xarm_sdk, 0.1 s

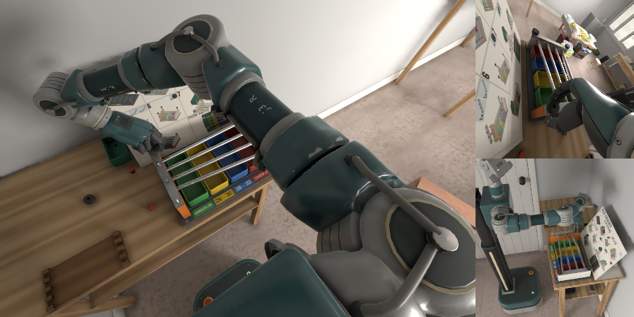R 538 -2 132, 1 0 -100, -57 -82 -1, 34, tips 15 22 124, 24 71 125, 7 72 125, -10 42 57, -22 41 53. Base. Head -32 59. Camera 112 -37 628, 44 -28 -85, -53 -85 0
arm.set_servo_cartesian([538.4, -2.2, 132.5, -179.5, -0.4, -34.5])
arm.set_gripper_position(304)
arm.move_thumb(14.9, 22.0, 124.4)
arm.move_index(24.4, 70.9, 125.4)
arm.move_middle(6.5, 71.8, 125.2)
arm.move_ring(-9.7, 41.7, 57.4)
arm.move_little(-22.3, 41.4, 52.8)
base.move(0.0, 0.0, 0.0)
head.move(-32.0, 58.6)

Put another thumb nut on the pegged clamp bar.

arm.set_servo_cartesian([537.2, -1.8, 133.7, -180.1, -0.4, -6.7])
arm.set_gripper_position(315)
arm.move_thumb(15.0, 21.1, 124.4)
arm.move_index(23.9, 71.8, 125.5)
arm.move_middle(6.5, 72.5, 125.2)
arm.move_ring(-9.7, 40.7, 63.1)
arm.move_little(-21.3, 38.8, 57.3)
base.move(0.2, -0.1, 0.0)
